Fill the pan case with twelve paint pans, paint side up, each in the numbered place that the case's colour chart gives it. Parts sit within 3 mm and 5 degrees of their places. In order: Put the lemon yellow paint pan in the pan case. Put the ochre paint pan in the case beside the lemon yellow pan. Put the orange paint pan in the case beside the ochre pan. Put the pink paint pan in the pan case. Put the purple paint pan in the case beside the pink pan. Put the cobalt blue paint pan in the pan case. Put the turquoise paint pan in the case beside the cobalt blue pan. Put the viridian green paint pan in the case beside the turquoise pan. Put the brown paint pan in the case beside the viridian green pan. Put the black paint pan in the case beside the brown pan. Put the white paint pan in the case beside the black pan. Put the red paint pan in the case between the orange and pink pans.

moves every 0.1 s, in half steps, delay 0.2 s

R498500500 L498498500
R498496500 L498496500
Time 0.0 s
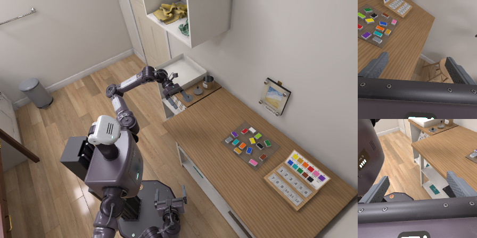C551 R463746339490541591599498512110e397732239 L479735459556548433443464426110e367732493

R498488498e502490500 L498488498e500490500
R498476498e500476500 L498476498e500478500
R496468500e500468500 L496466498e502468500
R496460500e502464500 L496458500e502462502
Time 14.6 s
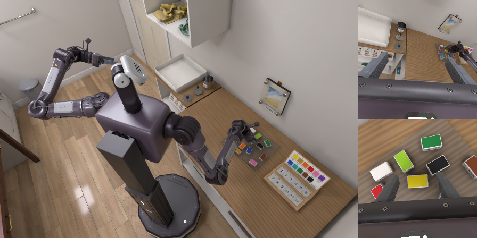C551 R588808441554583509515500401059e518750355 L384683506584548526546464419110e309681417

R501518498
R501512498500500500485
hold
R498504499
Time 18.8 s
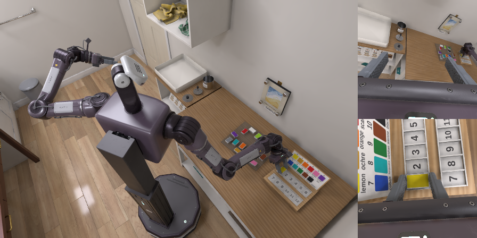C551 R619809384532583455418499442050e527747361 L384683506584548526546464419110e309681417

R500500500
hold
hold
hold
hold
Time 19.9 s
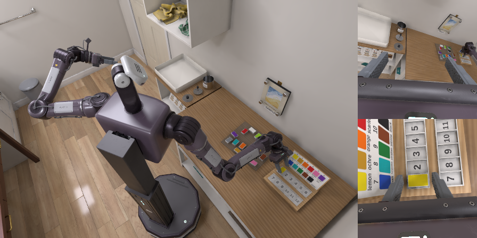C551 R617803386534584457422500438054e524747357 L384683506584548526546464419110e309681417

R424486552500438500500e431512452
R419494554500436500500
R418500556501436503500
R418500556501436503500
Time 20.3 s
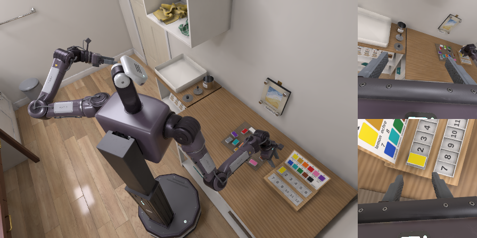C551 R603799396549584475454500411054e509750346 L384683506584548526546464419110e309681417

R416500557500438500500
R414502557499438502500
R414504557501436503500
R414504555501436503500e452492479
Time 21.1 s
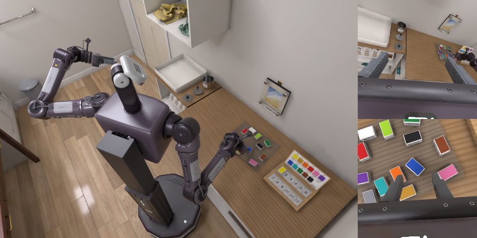C551 R566800420547585524547499412054e490746333 L384683506584548526546464419110e309681417

R487512506500486500500
hold
hold
hold
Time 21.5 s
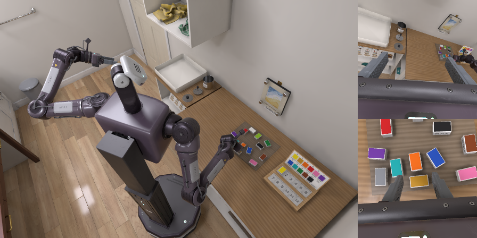C551 R560802424542585533563499422054e490745332 L384683506584548526546464419110e309681417

hold
hold
R503500499
hold
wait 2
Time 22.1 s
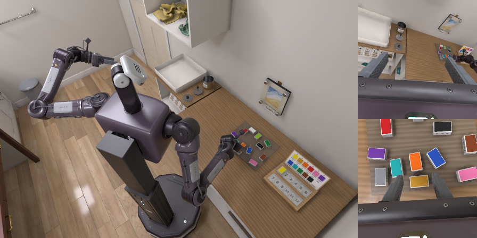C551 R561802424542585532562499422054e490745332 L384683506584548526546464419110e309681417

R503524497502496501500
R504548495502494501500
R504548495500496500500
R501536496500498500486e503502503
R501520498
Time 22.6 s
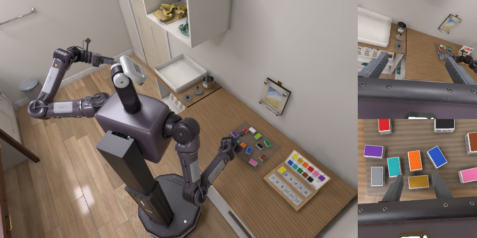C551 R561809424540585534564500424054e492745331 L384683506584548526546464419110e309681417

R498506499
hold
R501500498
hold
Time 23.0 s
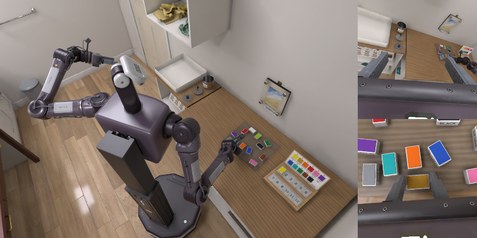C551 R561813424540585534565500424044e492745332 L384683506584548526546464419110e309681417

R501500498500500500495
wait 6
R499482497
R501464496500502500500
R515454489500512500500
R530456477500526500500e484512513
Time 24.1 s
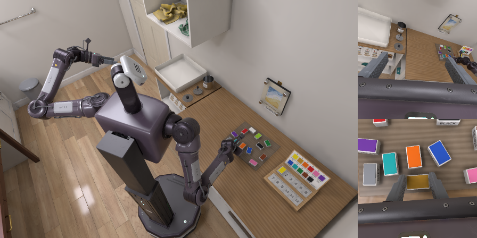C551 R561810424540585534565500424044e492745331 L384683506584548526546464419110e309681417

R556464460500544500500e486518525
R582474444500558500500
R595486432500566500500
R599492427500568500500
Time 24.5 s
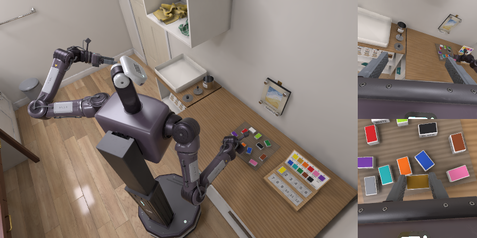C551 R570802417547585523544500410044e489748336 L383683506584548526546464419110e309681417

R600496425500568500500
R599498427500566500500
R597498426498566499500
R595498427498568499500
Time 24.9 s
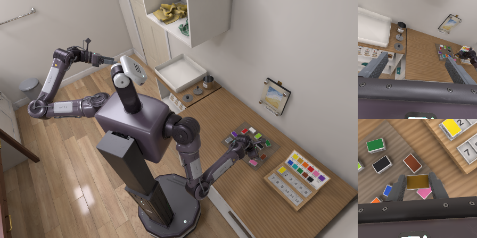C551 R592800402552585497494500400044e499752343 L384683506584548526546464419110e309681417

R592500428499568497500
R586504433499566497500
R572508442500560500500
R554512454500554500500
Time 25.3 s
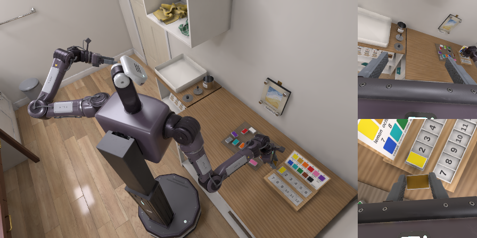C551 R612801387544585471446500416044e516750352 L384683506584548526546464419110e309681417

R534516468499540497500
R521520480499524497500
R508522490500510500500
R501520496
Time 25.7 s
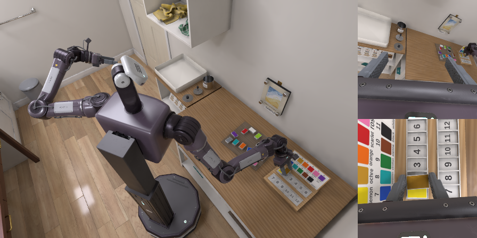C551 R623804378531585457420500441044e527746360 L384683506584548526546464419110e309681417

R498518499
R498516499500500500510
R498510499
R500504500
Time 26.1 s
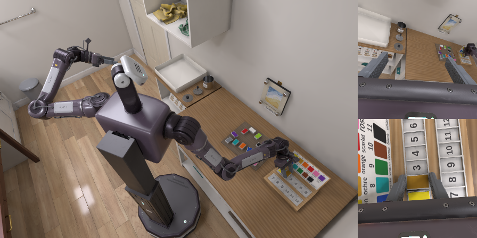C551 R624809377530585457418500443044e528746361 L384683506584548526546464419110e309681417

hold
hold
hold
hold
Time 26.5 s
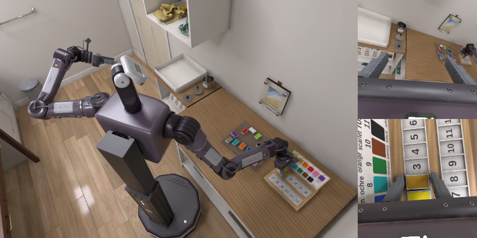C551 R624810378530585456418499443054e528746362 L384683506584548526546464419110e309681417

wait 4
R496498499
hold
hold
hold
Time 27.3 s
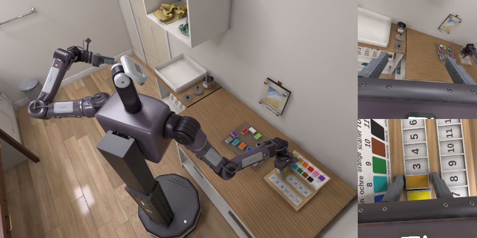C551 R623810378530585457418500443054e528746362 L384683506584548526546464419110e309681417

R499484497
R498468499
R488458508500498500500
R476458523
R456466543500496500500
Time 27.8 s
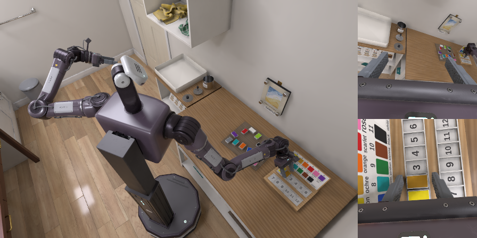C551 R623804378530585457418500442054e527746360 L384683506584548526546464419110e309681417

R438476560501494498500
R426488570498494499500
R422494575498496499500
R422498575500496500500
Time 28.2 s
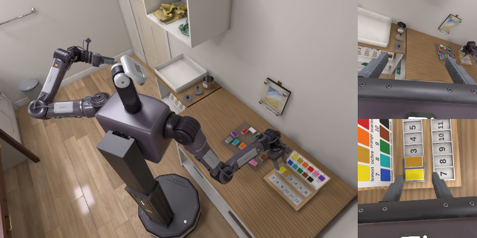C551 R610799391532585458421500439054e523748356 L384683506584548526546464419110e309681417

R422500575500494500500
R422500575500494500500e509498510
R422500575500496500500
R422502575499494502500
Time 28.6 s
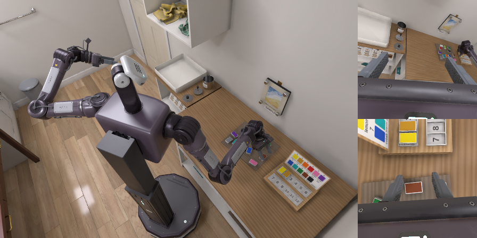C551 R593799408535584459423500436054e523748356 L384683506584548526546464419110e309681417

R424502574500494500500
R431506568500496500500
R442510557500496500500
R459514540
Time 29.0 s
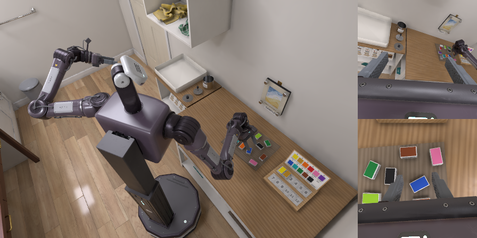C551 R576799424537584459426500433054e525748362 L384683506584548526546464419110e309681417

R474514522501496503500
R489508511
R497504501
hold
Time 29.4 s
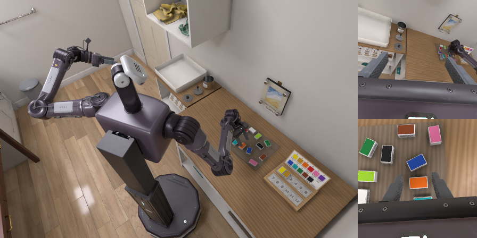C551 R570802430537584460427500431054e525749366 L384683506584548526546464419110e309681417

hold
R501498498
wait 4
R503524497
R503548497
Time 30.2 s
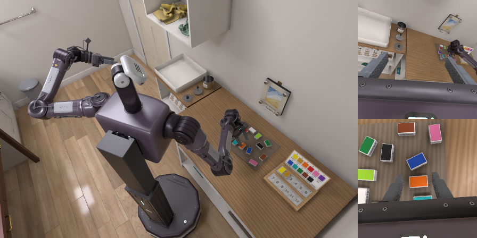C551 R570802430537584461427500431054e525749366 L384683506584548526546464419110e309681417

R501550496
R501536498501500498486
R499520497
hold
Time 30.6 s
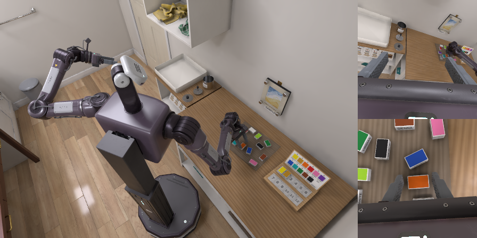C551 R570811430537584460427499431054e523750367 L384683506584548526546464419110e309681417

hold
hold
hold
hold
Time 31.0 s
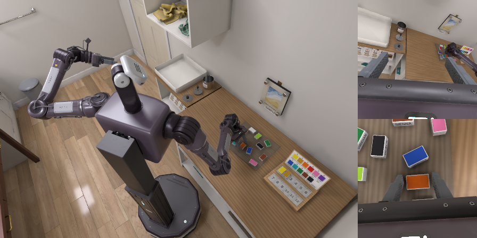C551 R570813430537584461427500431045e523750367 L384683506584548526546464419110e309681417

hold
R501500498500500500495
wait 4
R501502498
hold
hold
R501484498
R503464497
R512454485500502500500
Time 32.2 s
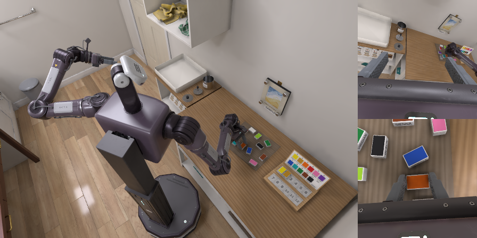C551 R570811430538584461427500431044e523750367 L384683506584548526546464419110e309681417

R527454470
R551462447500504500500
R569474426500506500500
R583486414500506500500
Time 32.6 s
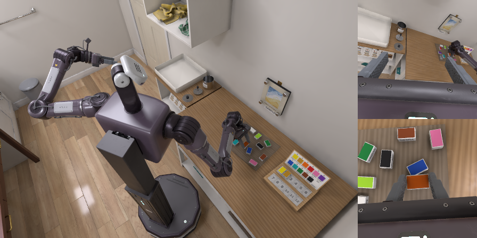C551 R576802424537584460426500432044e524749362 L384683506584548526545464419110e309681417

R589494410500506500500
R590498406500506500500
R589498408498506499500
R589498408499504497500
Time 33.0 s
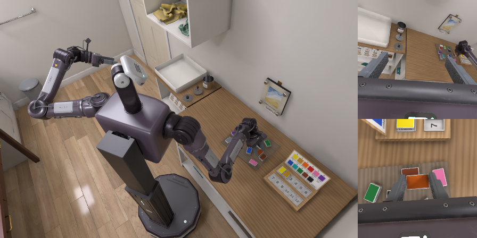C551 R595800405534584459423500436044e521749356 L384683506584548526546464419110e309681417

R589498408501504498500
R587502409500506500500
R582504416500506500500
R571508429501506498500
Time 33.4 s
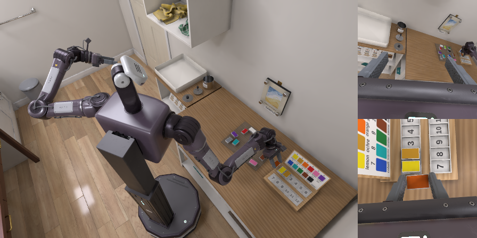C551 R615800385532584457420499439044e523747356 L384683506584548526546464419110e309681417

R554512444e523490518
R536516462499502497500
R521520478
R510522491
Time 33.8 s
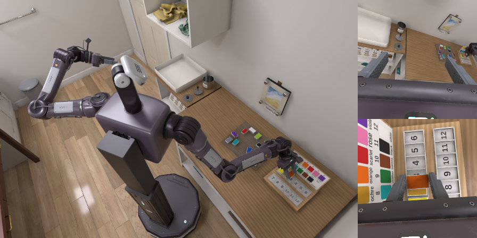C551 R627803372531584456418500442044e528745360 L384683506584548526546464419110e309681417

R503522497
R498520499
R498514499500500500510
R498508499
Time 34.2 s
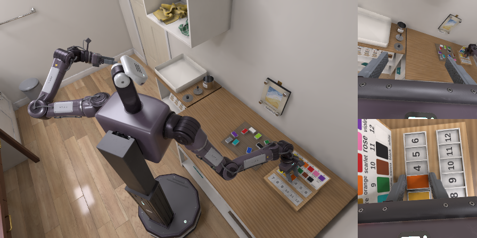C551 R628808371532584455418500442044e529745361 L384683506584548526546464419110e309681417

R498504499
hold
hold
hold
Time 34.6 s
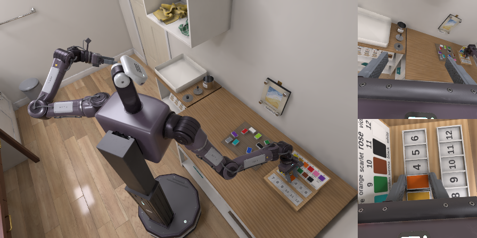C551 R628810371531584455418500442054e529745362 L384683506584548526546464419110e309681417

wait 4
R498496499
hold
hold
hold
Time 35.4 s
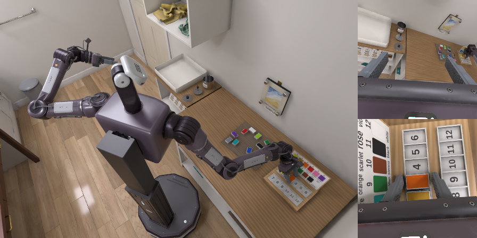C551 R628810371532584455418500442054e529745361 L384683506584548526546464419110e309681417

R499484497
R498468499
R492462503502490501500
R483466511502478501500
R469472520500462500500
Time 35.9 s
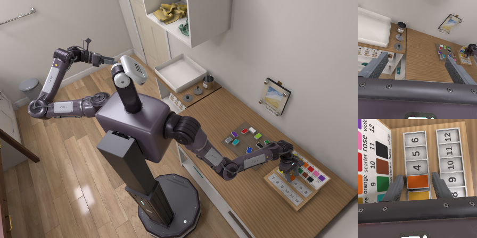C551 R628805371532584456419500441054e528745359 L384683506584548526546464419110e309681417

R457478528498448499500
R448488534500440500500
R445494537500440500500
R442498538500440500500e423518477
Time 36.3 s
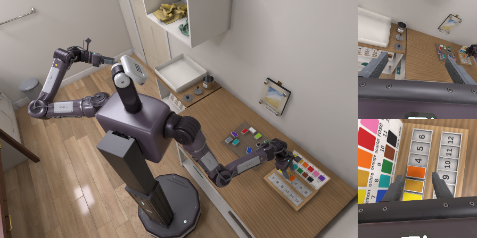C551 R621800376544584468442500419054e515750350 L384683506584548526546464419110e309681417

R442500538500440500500e424516486
R442502538500440500500e428512491
R442500540500440500500
R440500539502440501500
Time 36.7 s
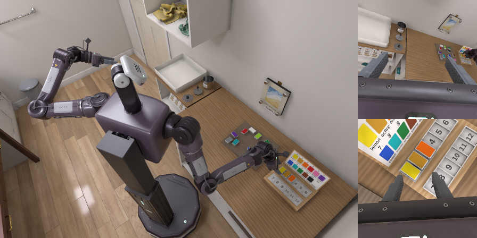C551 R608799385554584491484499401054e498753346 L384683506584548526546464419110e309681417

R440500539502440501500
R438502538502440501500
R439504536500440500500e477496487
R444506534500442500500e489494485
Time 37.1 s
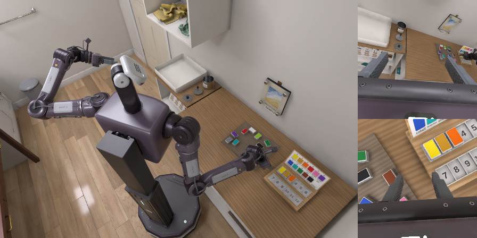C551 R595799394552584516530500405054e488753344 L384683506584548526546464419110e309681417

R450508530502446501500
R465512519501460503500
R479514509501474503500
R492508505502486501500
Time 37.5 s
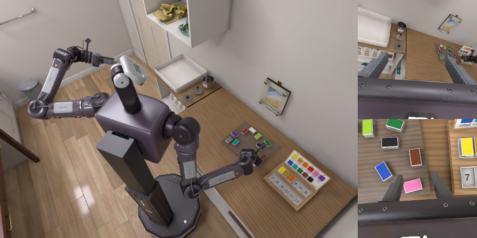C551 R583801401541584536566499425054e487751340 L384683506584548526546464419110e309681417

hold
hold
hold
hold
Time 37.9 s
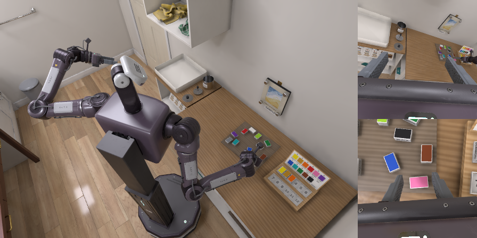C551 R581802402538584540573500431054e488750339 L384683506584548526546464419110e309681417

hold
R503502499
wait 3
R499524497
R499546497e493504508
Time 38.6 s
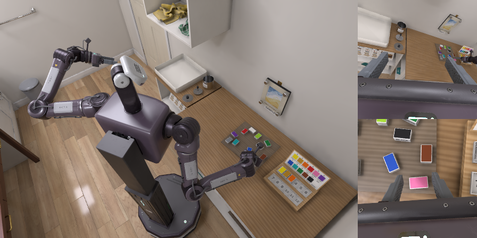C551 R581802402538584540573500431054e488750339 L384683506584548526546464419110e309681417

R501548498e493504508
R501536498500500500486e498502506
R499520497e499502504
R499508497
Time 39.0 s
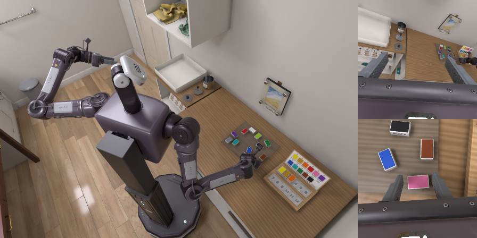C551 R581811402537584540573500431054e487751340 L384683506584548526546464419110e309681417

hold
hold
hold
hold
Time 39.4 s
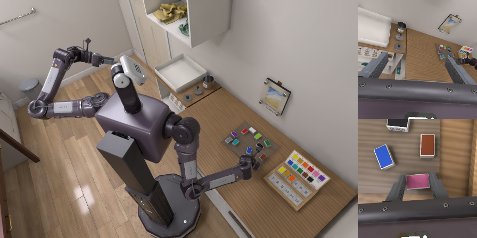C551 R581813402537584540573500431044e487751340 L384683506584548526546464419110e309681417

R501498498500500500495
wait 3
R501482498
R503464497
R510454491500510500500
R522456483500524500500e499504508
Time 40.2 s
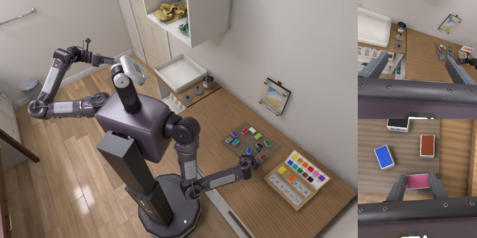C551 R581810402538584540573500431044e487751340 L384683506584548526546464419110e309681417

R545464466500540500500e501510520
R565474454500554500500e510512525
R575484445500560500500e517512524
R577494440500562500500e526510521
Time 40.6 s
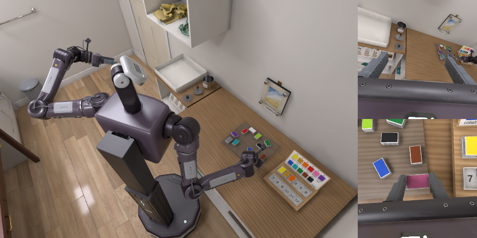C551 R589801397546584530555500417044e488752343 L384683506584548526546464419110e309681417

R578498438500564500500e535506516
R577498440498562499500e546500509
R575500439498562499500e557494507
R573500438498562499500e566488506
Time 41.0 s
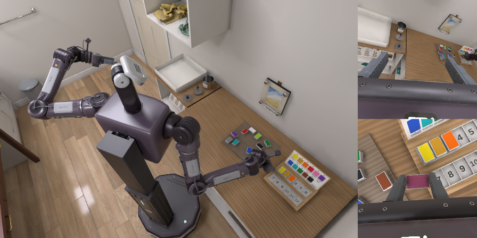C551 R605800384554584507511501401044e496754347 L384683506584548526546464419110e309681417

R573498438499562497500e575484510
R573498440498562499500
R570502441500562500500
R564504445500562500500
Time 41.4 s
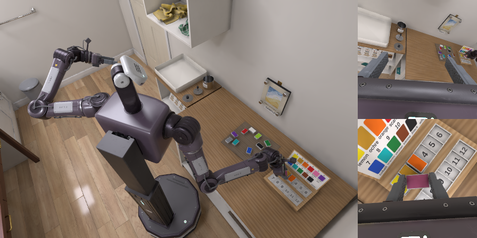C551 R621800372551584481465500406044e512751350 L384683506584548526546464419110e309681417

R553508452498558499500
R541510460498550499500
R525516473499536497500
R513520484501522498500
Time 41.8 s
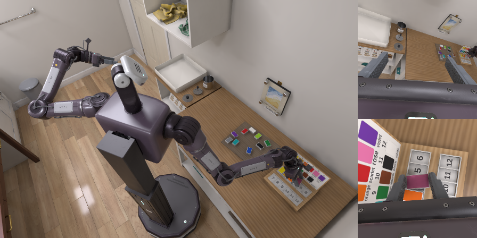C551 R635802361537584460428500431044e530743358 L384683506584548526546464419110e309681417

R505522491500510500500
R501520496
R498518499
R498514499500500500510
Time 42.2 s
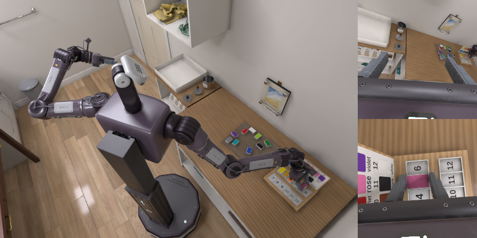C551 R638807358531584455418500443044e535741362 L384683506584548526546464419110e309681417

R498508499
hold
hold
hold
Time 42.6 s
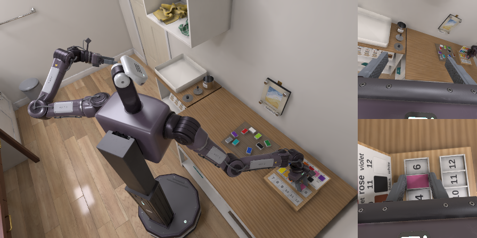C551 R638810358531584455418499443044e535740363 L384683506584548526546464419110e309681417

R498500499
hold
hold
hold
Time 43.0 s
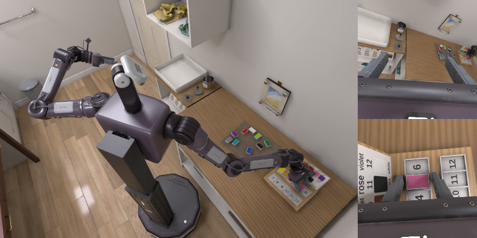C551 R638810358531584455418499443054e535740363 L384683506584548526546464419110e309681417

hold
hold
R496496499
hold
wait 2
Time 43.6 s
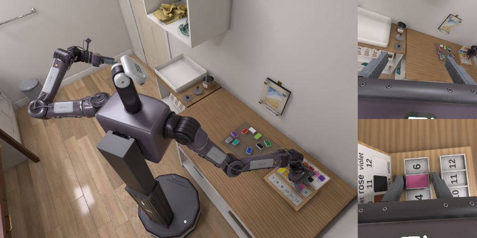C551 R637810358531584455418500442054e535741363 L384683506584548526546464419110e309681417

R498484499
R497468501
R489460513500494500500
R477460527500484500500
R457466550500474500500
